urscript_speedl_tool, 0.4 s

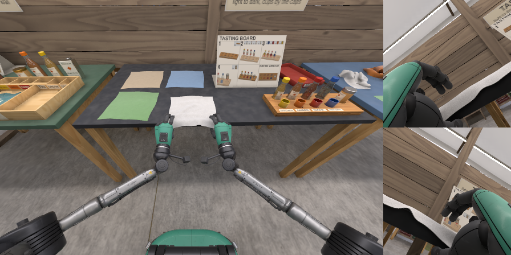R 103 450 446, -19 41 89, 1 -91 42, 50, tips 15 14 124, 24 79 125, 6 79 125, -10 40 66, -21 40 59. L -98 449 444, 4 41 91, 0 91 -41, 50, tips 15 -14 124, 23 -79 125, 6 -79 125, -10 -41 66, -21 -39 60. Base. Head 0 38. Camera 448, 0 73 68, 100 0 0

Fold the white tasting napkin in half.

speedl(in_tool([0.001, 0.026, -0.010, 0.00, 0.00, 0.00]), a=5) # right
rq_move(124) # right
set_thumb([0.000, 0.000, 0.000]) # right
set_index([0.000, 0.000, 0.000]) # right
set_middle([0.000, 0.000, 0.000]) # right
set_ring([0.000, 0.000, 0.000]) # right
set_little([0.000, 0.000, 0.000]) # right
speedl(in_tool([-0.001, -0.027, -0.010, 0.00, 0.00, 0.00]), a=5) # left
rq_move(121) # left
set_thumb([0.000, 0.000, 0.000]) # left
set_index([0.000, 0.000, 0.000]) # left
set_middle([0.000, 0.000, 0.000]) # left
set_ring([0.000, 0.000, 0.000]) # left
set_little([0.000, 0.000, 0.000]) # left
set_base([0.000, 0.000, 0.000])
set_head([0.00, 0.00])
